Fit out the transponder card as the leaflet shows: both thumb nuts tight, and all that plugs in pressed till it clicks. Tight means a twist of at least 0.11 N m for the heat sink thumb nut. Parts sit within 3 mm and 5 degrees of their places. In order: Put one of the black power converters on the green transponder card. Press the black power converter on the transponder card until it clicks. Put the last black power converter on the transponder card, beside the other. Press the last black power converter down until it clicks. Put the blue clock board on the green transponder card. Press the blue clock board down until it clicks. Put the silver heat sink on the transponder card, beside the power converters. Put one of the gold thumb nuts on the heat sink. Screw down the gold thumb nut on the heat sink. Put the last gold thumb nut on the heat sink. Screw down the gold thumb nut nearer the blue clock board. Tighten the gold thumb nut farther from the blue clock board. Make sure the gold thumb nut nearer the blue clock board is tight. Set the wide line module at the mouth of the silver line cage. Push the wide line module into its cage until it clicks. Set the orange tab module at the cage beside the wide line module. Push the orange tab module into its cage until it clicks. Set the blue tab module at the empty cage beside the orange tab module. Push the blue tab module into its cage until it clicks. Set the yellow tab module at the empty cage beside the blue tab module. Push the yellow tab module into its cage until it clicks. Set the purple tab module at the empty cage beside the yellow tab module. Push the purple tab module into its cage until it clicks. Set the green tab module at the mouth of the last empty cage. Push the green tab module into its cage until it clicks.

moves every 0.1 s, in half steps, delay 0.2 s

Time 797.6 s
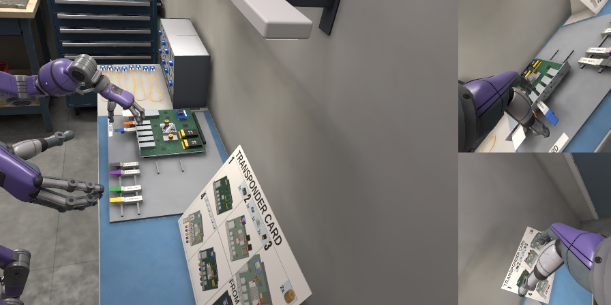C538 R451600366572527564557530424096t515488623i521606624m504606625r487607622e383636311 L430684522508599510400509495088t515505625i523401626m506402626r490460566e338673534

L497512500488472496500
L498520499494484498500
L500528500498494499500
L500526500
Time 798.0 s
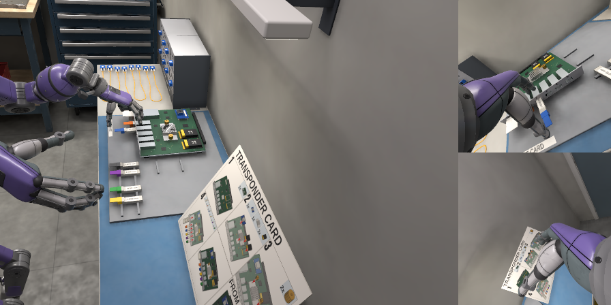C538 R451600366572527564557530424096t515488623i521606624m504606625r487607622e383637311 L429686522509600502404510472089t515505625i523401625m506401626r490460566e338677530

L500516500
L500508500
hold
hold
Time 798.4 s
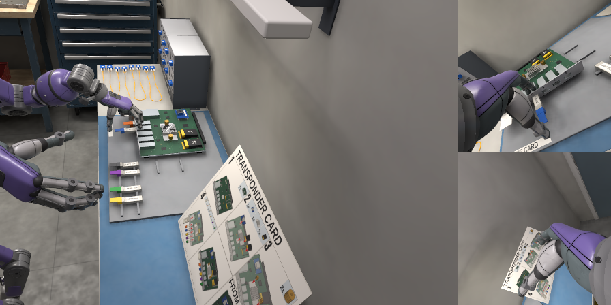C538 R451600366572527564557530424096t515488623i521606624m504606625r487607622e383637311 L429690522510600502404510472089t515505625i523401625m506401626r490460566e336678529

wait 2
L503502500502500497500t500495500i500505500m500505500
L504504498503500495500t500490500i500511500m500511500
L504504498t500489500i500511500m500511500
L504502501500500497500t500490500i500510500m500511500
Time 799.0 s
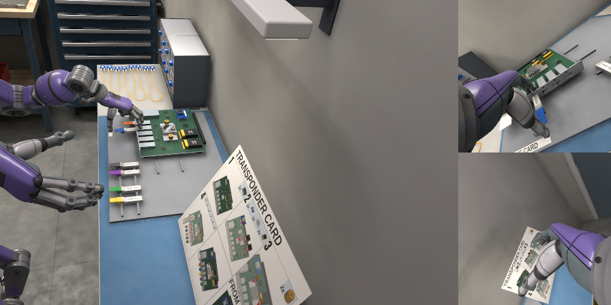C538 R451600366572527564557530424096t515488623i521606624m504606625r487607622e383637311 L430691522512599504405512472080t515501625i523406626m506406625r490460566e335679529

Lt500503500i501500500m500505500
Lm500505500
Lt500495500i500501500m500501500
Lt500486500i499506500m500505499r500500498
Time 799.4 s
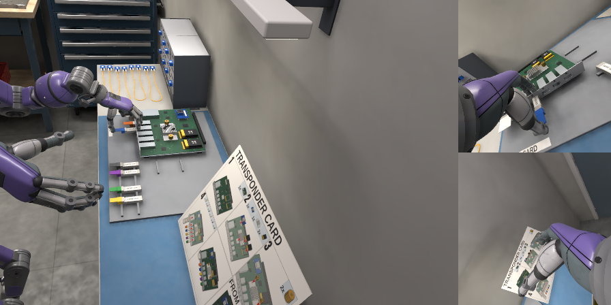C538 R451600366572527564557530424096t515488623i521606624m504606625r487607622e383637311 L430691522513599504405514472074t515501625i524411626m506412625r490460566e335679528

Lt501477500i499510500m500509499r500500497
Lt501475499i499512499m500512498r500500497
Lm500512498r500500497
Lt501477498i499513499m499514498r500500497
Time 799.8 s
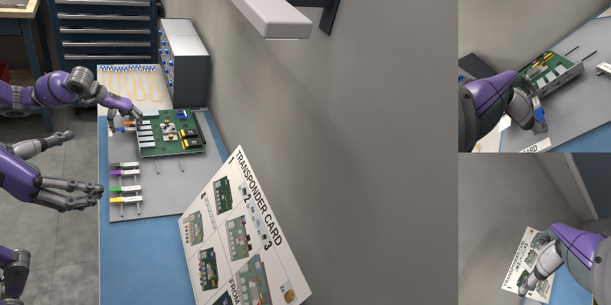C538 R451600366572527564557530424096t515488623i521606624m504606625r487607622e383637311 L430691522513599504405514472067t515495625i523414625m507413625r490460563e335679528

Lr500500497
Lt500477498r500500497
L500502500r500499497
Lr500499497
hold
